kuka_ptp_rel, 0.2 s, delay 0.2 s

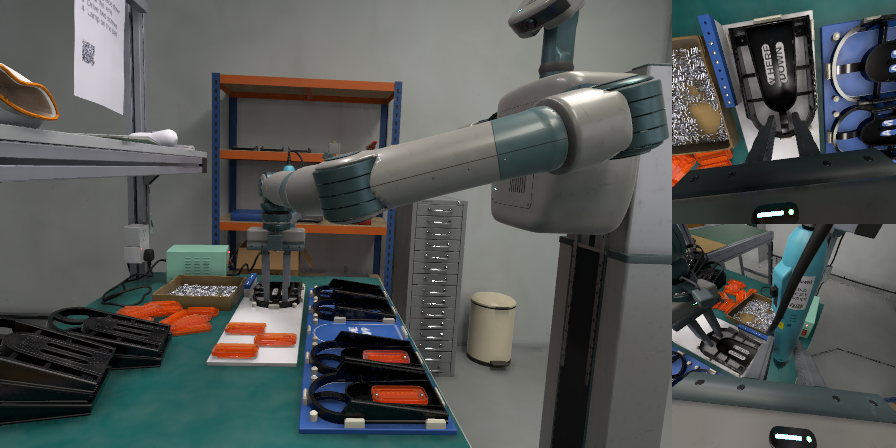R joints 74 74 -88 131 -146 44 -121, 622 -308 179, 76 28 -59, 34 -94 -1, 36. L joints 74 4 -86 75 74 -88 -19, 630 -68 21, -1 0 -100, -100 -1 1, 31. Torso joints 656. Base. Camera 531 885 328, -4 -99 -13, -100 3 4

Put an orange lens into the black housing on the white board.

R: PTP_REL {A1 -0.11, A2 -0.04, A3 -0.02, A4 -0.01, A5 -0.18, A6 -0.01, A7 0.10}
R: GRIP(25.7)
L: PTP_REL {A1 2.41, A2 1.55, A3 0.81, A4 2.10, A5 2.23, A6 -1.72, A7 0.35}
SET_torso({t1 0.9})
